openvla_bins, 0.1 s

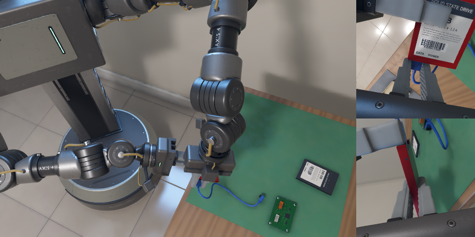R 56 115 842, 98 12 16, -20 67 72, 9. L 53 162 786, -19 67 72, 98 11 16, 15. Camera 1674, -7 -52 -85

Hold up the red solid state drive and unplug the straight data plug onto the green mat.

128 128 128 128 128 128 0 128 128 128 128 128 128 0
